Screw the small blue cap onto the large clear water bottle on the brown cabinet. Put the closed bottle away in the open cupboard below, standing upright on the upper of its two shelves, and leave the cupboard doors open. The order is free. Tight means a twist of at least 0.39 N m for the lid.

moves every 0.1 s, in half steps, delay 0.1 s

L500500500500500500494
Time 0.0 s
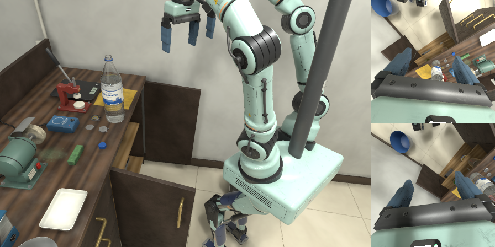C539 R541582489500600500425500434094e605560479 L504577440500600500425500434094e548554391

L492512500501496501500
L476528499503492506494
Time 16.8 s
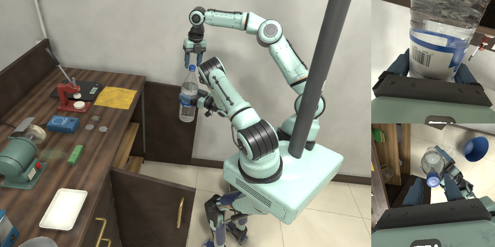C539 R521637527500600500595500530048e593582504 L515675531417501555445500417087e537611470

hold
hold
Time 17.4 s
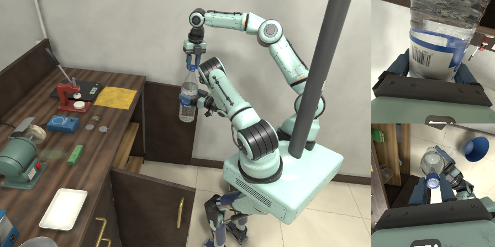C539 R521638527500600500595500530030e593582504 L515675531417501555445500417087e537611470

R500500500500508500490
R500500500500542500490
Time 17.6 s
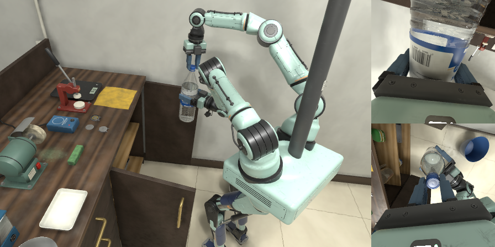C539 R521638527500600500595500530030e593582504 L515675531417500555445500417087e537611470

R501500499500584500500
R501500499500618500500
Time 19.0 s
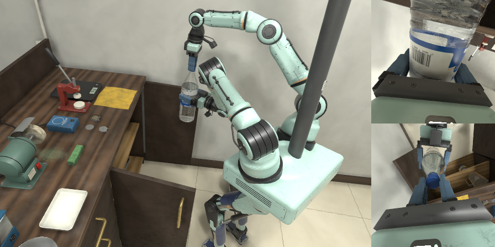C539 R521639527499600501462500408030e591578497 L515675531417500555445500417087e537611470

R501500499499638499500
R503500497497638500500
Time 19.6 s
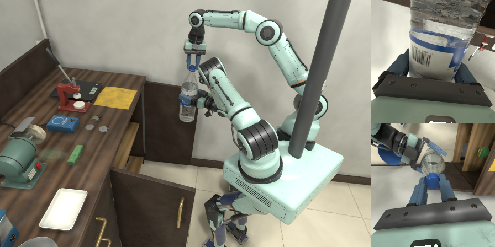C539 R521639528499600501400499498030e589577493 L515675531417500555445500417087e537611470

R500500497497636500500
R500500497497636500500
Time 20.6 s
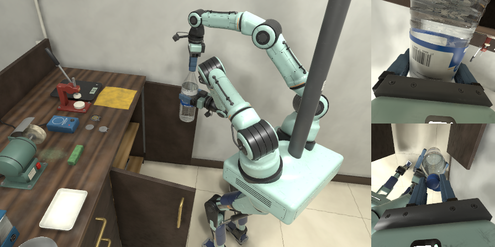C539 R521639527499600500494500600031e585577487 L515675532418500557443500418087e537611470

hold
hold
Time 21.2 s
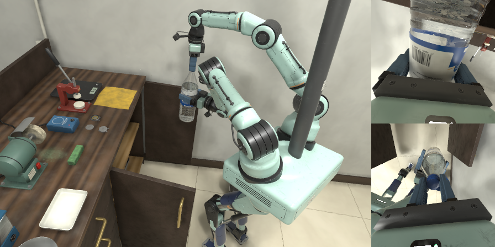C539 R521639527499600500499500600030e585577487 L515675532418500557443500418087e537611470

hold
hold
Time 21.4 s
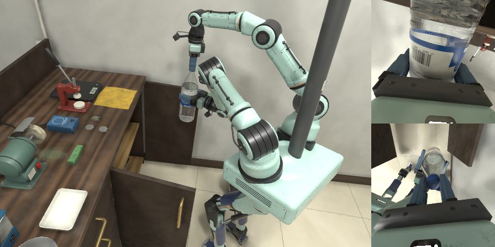C539 R521639527499600500499500600030e585577487 L515675532418500557443500418087e537611470

R503498497
hold
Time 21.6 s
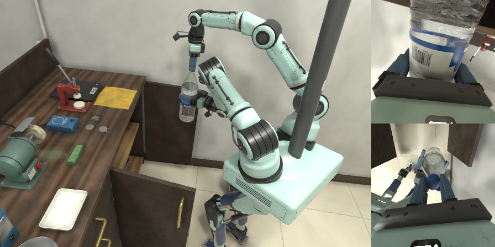C539 R521639527499600500499500600030e585577487 L515675532418500557443500418087e537611470

hold
hold
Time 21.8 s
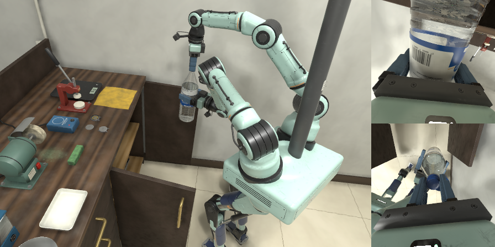C539 R521639527499600500499500600030e585577486 L515675532418500557443500418087e537611470

R501498499499504499532
hold
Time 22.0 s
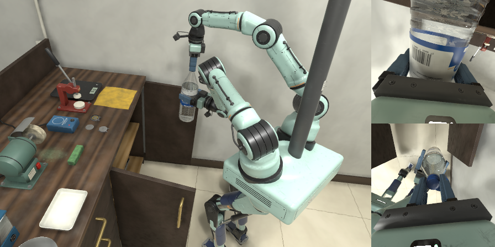C539 R521639527499600500499500600030e585577486 L515675532418500557443500418087e537611470

hold
hold
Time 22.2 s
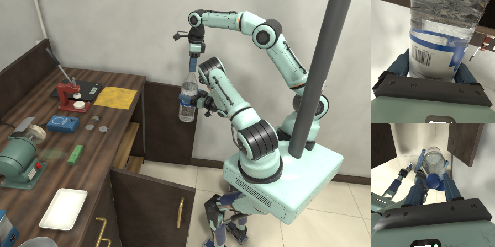C539 R521639527499600500500500600060e585577486 L515675531417501555445500417087e537611470

R503498500
R501480499
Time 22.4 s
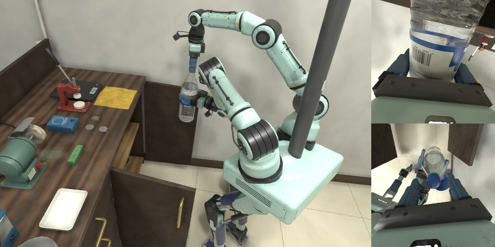C539 R521639527500600500501500600062e585577487 L515675531416501555445500416087e537611470

R504458499
R511434494
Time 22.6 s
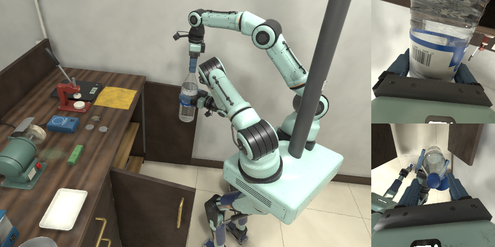C539 R522638527500600500501500600062e585577487 L515675531416501555445500416087e537611470

R524426490 L497494497
R530438487 L477496491501498501500
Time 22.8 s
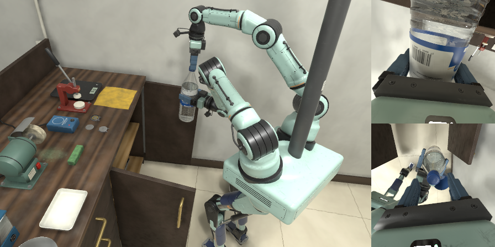C539 R522634527500600500501500600062e585576486 L515675531417501555445500417087e537611470

R530458487 L451496482501494501500
R520480492 L417498470501488501500
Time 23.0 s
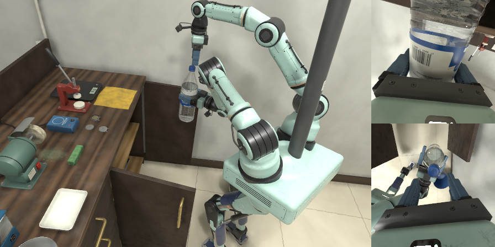C539 R524628526499600500501500600062e588574486 L515675531416500555445500416087e537611470

R510492496 L388500462500486500500
R503498497 L373502455500484500500
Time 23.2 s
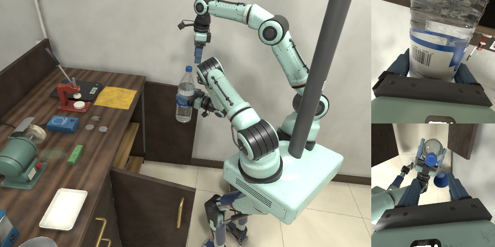C539 R526626525500600500501500600062e590572485 L509675529415500553447500415087e534611469

L364500452500482500500
L363500450500482500500
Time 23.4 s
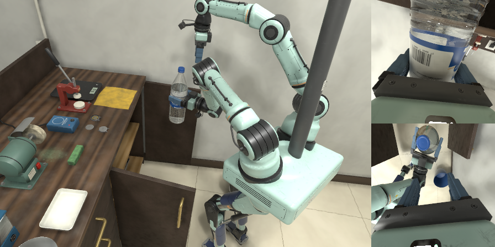C539 R527625525500600500501500600062e590572485 L499676526413500549451500413087e530611466

L364498452500482500500
L370500452499482501500
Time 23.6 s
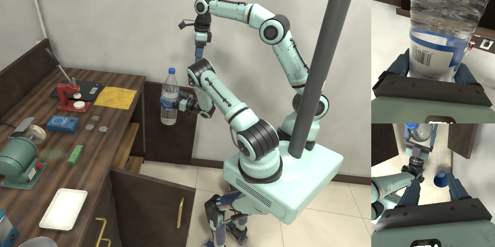C539 R527625525500600500501500600062e590572485 L488676522410500544456501410087e526611463

L383500456499484501500
L408498465500488500500
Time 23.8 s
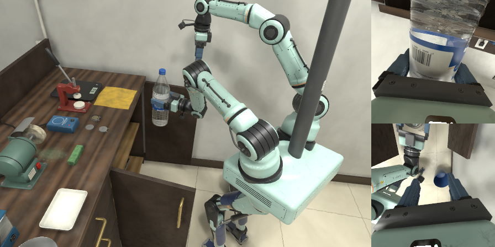C539 R527625525500600500501500600062e590572485 L477677518408500540460500408087e522611460

L436496476500492500500
L467496487
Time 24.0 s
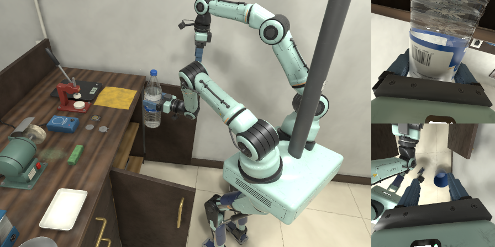C539 R526625525500600500501500600062e590572485 L468677515407500536464500407087e519611458

hold
hold
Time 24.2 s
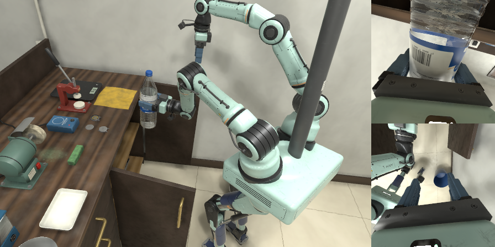C539 R526625525500600500501500600062e590572485 L464677513406500535465500406087e517612457

L500494500
hold
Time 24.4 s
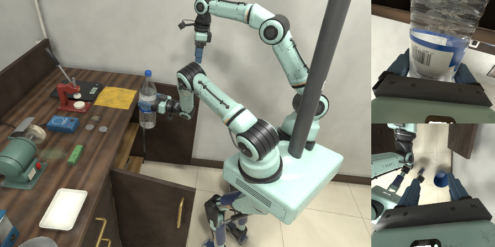C539 R527625525500600500501500600062e590572485 L463677513406500534466500406087e517612457

hold
hold
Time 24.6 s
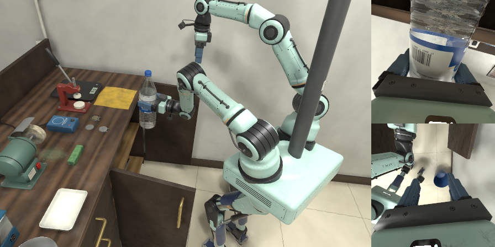C539 R526625525500600500501500600062e590572485 L463677513406500534466500406087e517612457

hold
hold
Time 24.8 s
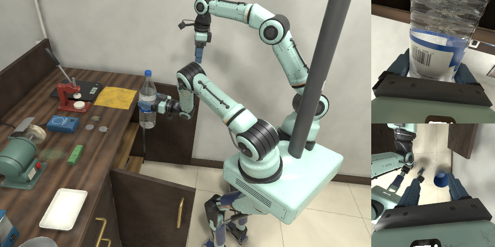C539 R526625525500600500501500600062e590572485 L463677513406500534466500406087e517611456

L503494500
hold
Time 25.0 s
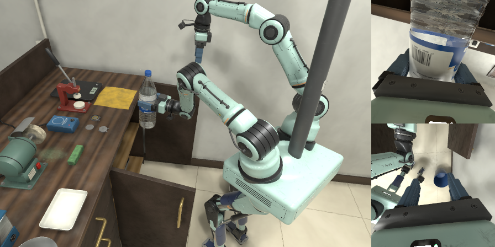C539 R527625525500600500501500600062e590572485 L463677513406500534466500406087e517611456

hold
R501502499 L501498499
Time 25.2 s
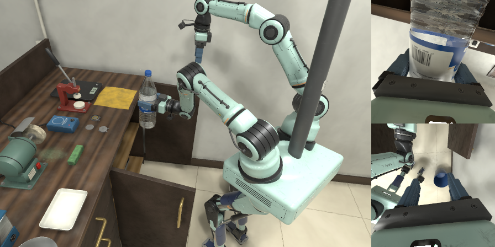C539 R526625525500600500501500600062e590572485 L463677513406500534466500406087e517611457

R503510497e501512499 L503506497e499510493
R503522497e500528497 L503518497e501524490
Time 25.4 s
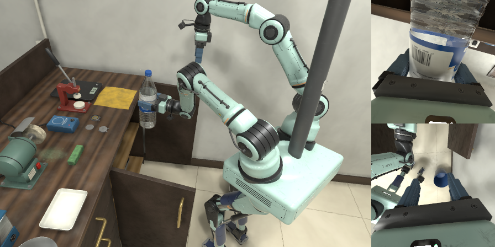C539 R527625525500600500501500600062e590572485 L464677513406500534466500406087e517611457

R503534497e500550497 L504532496e506538486
R503544497e497566497 L503542497e511550486
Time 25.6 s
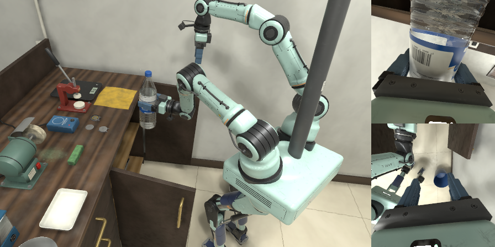C539 R526627525500600500501500600062e590573485 L464679513406500534466500406087e517613456

R503554500e499574499 L501550499e511558489
R503564500e499574499 L500560500e511566492
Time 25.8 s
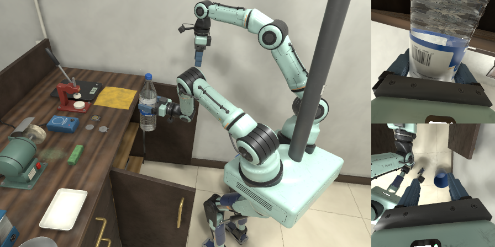C539 R527630525500600500501500600062e590578484 L464682513406500534466500406087e518617455

R501564501e497572500 L499558501e510564493
R500560500e497568500 L500556500e507560493
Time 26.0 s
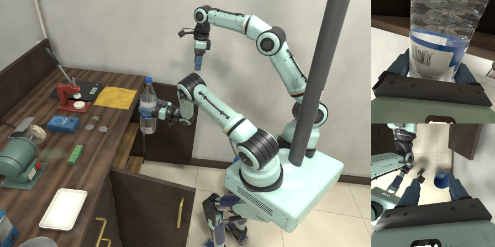C539 R527635525500600500501500600062e590584484 L464687513406500534466500406087e519623454

R500556500e497566500 L500548500e507554493
R500554500e499564501 L500548500e506554494
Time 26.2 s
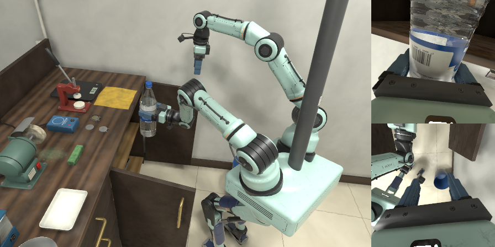C539 R527641525500600500501500600062e590589484 L464693513406500534466500406087e520628454

R500556500e499564501 L500550500e506554494
R500556500e499562501 L499552501e504556496
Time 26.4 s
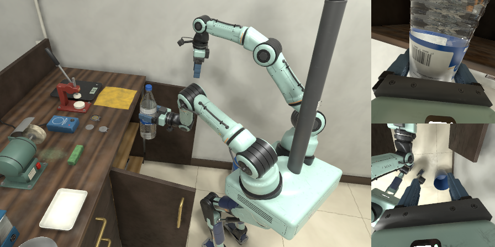C539 R527645525500600500501500600062e590595484 L464697513406500534466500406087e520633453

R500558500e499560501 L500554500e503558497
R500556500e499558501 L501552501e503554497
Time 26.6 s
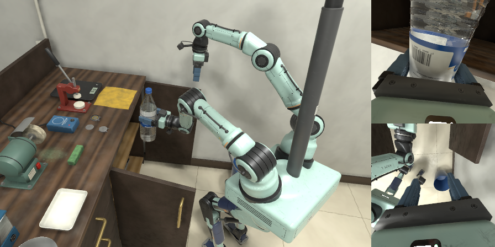C539 R527650525500600500501500600062e589600484 L464702513406500534466500406087e521638453

R500552500e499558501 L501548501e501552499
R501554501e499556501 L501548501e501552499
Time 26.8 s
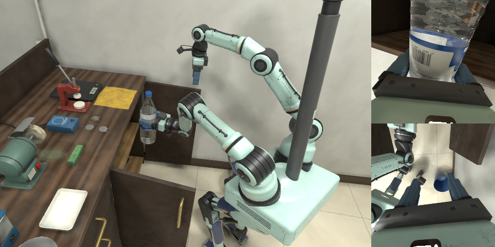C539 R527655525500600500501500600062e589605484 L464707513406500534466500406087e521643453

R501556501e499556501 L499550501e500552500
R500554500e500556503 L500550500e500552500
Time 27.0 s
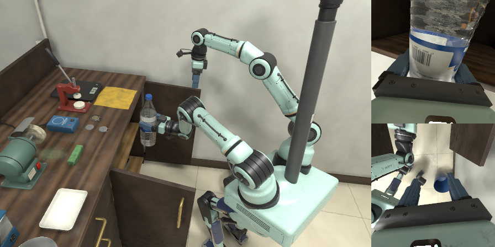C539 R526659525500600500501500600062e589609485 L464711513406500534466500406087e521647453

R500554500e500556503 L500550500e500550500
R501554499e500556503 L500552500e499552501
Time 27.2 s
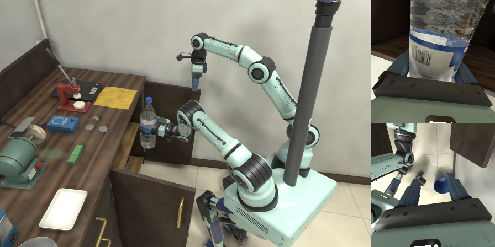C539 R527664525500600500501500600062e589614485 L464716513406500534466500406087e521652453

R501558499e500558503 L500552500e499554501
R500560500e501558504 L499554501e496556501
